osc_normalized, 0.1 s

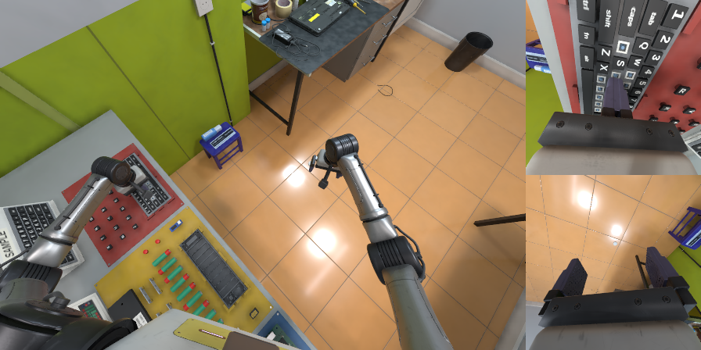R 565 -138 58, 0 0 -100, 0 100 0, 94. L 327 530 22, 0 0 -100, -86 52 0, 0. Camera 214 15 772, 35 9 -93, 26 -97 0

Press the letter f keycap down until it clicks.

[0.000, 0.001, 0.000, 0.000, 0.000, 0.000, -1.00, -0.012, 0.037, 0.033, -0.012, -0.002, -0.152, 0.45]
